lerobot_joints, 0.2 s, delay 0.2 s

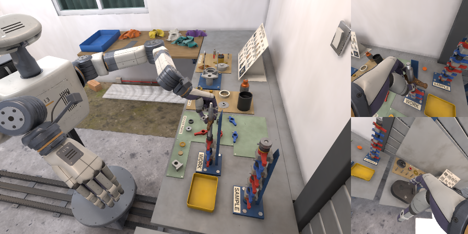R joints 121 47 -96 97 85 -81 51, 589 -211 404, 0 0 -100, 100 0 0, 96, tips 15 -12 123, 21 106 124, 4 106 125, -13 107 122, -28 104 102. L joints 96 40 -88 91 51 -82 117, 706 218 291, 41 -28 -87, -57 -82 0, 12, tips 15 -27 124, 15 -65 126, 7 -44 66, -10 -40 59, -21 -40 54. Torso joints 651. Camera 906 -331 833, -41 62 -67, 87 48 -9
{"right_j1.pos": 121.3, "right_j2.pos": 46.8, "right_j3.pos": -95.5, "right_j4.pos": 97.5, "right_j5.pos": 84.8, "right_j6.pos": -80.9, "right_j7.pos": 51.2, "right_grip.pos": 100, "right_thumb_x.pos": 14.9, "right_thumb_y.pos": -12.0, "right_thumb_z.pos": 123.1, "right_index_x.pos": 21.1, "right_index_y.pos": 105.6, "right_index_z.pos": 124.2, "right_middle_x.pos": 4.0, "right_middle_y.pos": 106.3, "right_middle_z.pos": 125.3, "right_ring_x.pos": -12.5, "right_ring_y.pos": 106.7, "right_ring_z.pos": 121.6, "right_little_x.pos": -28.1, "right_little_y.pos": 104.4, "right_little_z.pos": 102.2, "left_j1.pos": 96.3, "left_j2.pos": 40.4, "left_j3.pos": -87.7, "left_j4.pos": 91.2, "left_j5.pos": 50.6, "left_j6.pos": -82.2, "left_j7.pos": 117.4, "left_grip.pos": 12, "left_thumb_x.pos": 14.6, "left_thumb_y.pos": -27.2, "left_thumb_z.pos": 124.1, "left_index_x.pos": 15.0, "left_index_y.pos": -64.5, "left_index_z.pos": 125.5, "left_middle_x.pos": 6.7, "left_middle_y.pos": -43.5, "left_middle_z.pos": 66.2, "left_ring_x.pos": -9.8, "left_ring_y.pos": -40.1, "left_ring_z.pos": 58.7, "left_little_x.pos": -21.3, "left_little_y.pos": -40.0, "left_little_z.pos": 53.7, "t1.pos": 651.4}

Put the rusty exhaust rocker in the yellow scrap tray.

{"right_j1.pos": 121.1, "right_j2.pos": 47.1, "right_j3.pos": -95.6, "right_j4.pos": 97.8, "right_j5.pos": 84.6, "right_j6.pos": -80.7, "right_j7.pos": 51.4, "right_grip.pos": 100, "right_thumb_x.pos": 14.9, "right_thumb_y.pos": -12.0, "right_thumb_z.pos": 123.1, "right_index_x.pos": 21.1, "right_index_y.pos": 105.6, "right_index_z.pos": 124.2, "right_middle_x.pos": 3.9, "right_middle_y.pos": 106.3, "right_middle_z.pos": 125.3, "right_ring_x.pos": -12.6, "right_ring_y.pos": 106.7, "right_ring_z.pos": 121.6, "right_little_x.pos": -28.2, "right_little_y.pos": 104.3, "right_little_z.pos": 102.2, "left_j1.pos": 101.4, "left_j2.pos": 38.5, "left_j3.pos": -83.8, "left_j4.pos": 87.7, "left_j5.pos": 54.9, "left_j6.pos": -87.1, "left_j7.pos": 111.8, "left_grip.pos": 0, "left_thumb_x.pos": 17.0, "left_thumb_y.pos": -45.0, "left_thumb_z.pos": 119.2, "left_index_x.pos": 18.6, "left_index_y.pos": -44.0, "left_index_z.pos": 118.3, "left_middle_x.pos": 6.7, "left_middle_y.pos": -43.5, "left_middle_z.pos": 63.8, "left_ring_x.pos": -9.8, "left_ring_y.pos": -40.7, "left_ring_z.pos": 57.4, "left_little_x.pos": -21.0, "left_little_y.pos": -40.5, "left_little_z.pos": 52.7, "t1.pos": 653.5}
